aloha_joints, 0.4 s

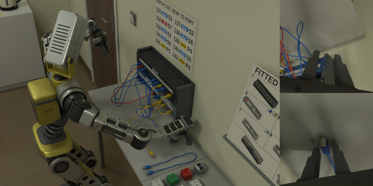R joints 61 40 -66 55 -84 77 82, 544 -263 21, -1 45 -89, -97 -23 -11, 24. L joints 111 84 -88 106 108 -88 -21, 413 361 304, 29 -30 -91, 72 69 0, 28. Torso joints 375. Base. Camera -209 -1341 1245, 37 73 -57, 89 -45 0
[1.929, 1.460, -1.535, 1.854, 1.883, -1.528, -0.358, 0.25, 1.060, 0.691, -1.144, 0.961, -1.469, 1.346, 1.439, 0.22, 0.375, 0.000, 0.000, 0.000]

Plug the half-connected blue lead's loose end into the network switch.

[1.929, 1.459, -1.535, 1.853, 1.883, -1.528, -0.358, 0.25, 1.056, 0.683, -1.146, 0.951, -1.471, 1.339, 1.434, 0.00, 0.375, 0.000, 0.000, 0.000]
